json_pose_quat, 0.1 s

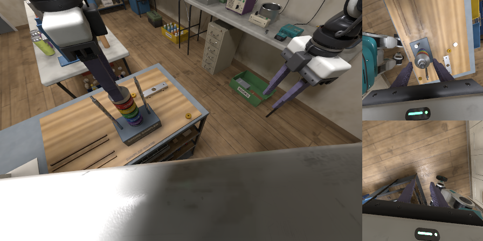R 378 -350 162, 0 0 -100, -100 -8 0, 50. L 394 148 250, 0 0 -100, 94 34 0, 70. Base. Head -6 60. Camera 136 -7 485, 49 -5 -87, -10 -99 0
{"right": {"position": [0.378, -0.350, 0.162], "rotation": [0.001, 0.735, -0.678, -0.001], "gripper": 0.050}, "left": {"position": [0.394, 0.148, 0.250], "rotation": [0.000, 0.572, 0.820, 0.002], "gripper": 0.070}, "base": [0.000, 0.000, 0.000], "head": [-0.101, 1.051]}

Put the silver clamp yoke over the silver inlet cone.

{"left": {"position": [0.405, 0.144, 0.282], "rotation": [0.000, 0.567, 0.824, 0.001]}}
